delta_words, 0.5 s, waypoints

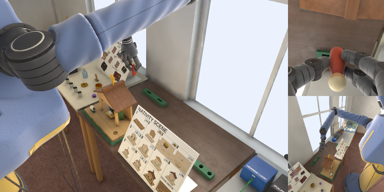R -67 714 1239, 15 98 15, -66 -1 75, 17, tips 0 -21 176, 15 18 178, -15 18 178. Base. Camera 1048, 0 60 80, 100 1 0

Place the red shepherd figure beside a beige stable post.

R left 75 up 63 near 71 tipnear 1 ccw 1 close 15t500511496i500492497m500490497 B500500500
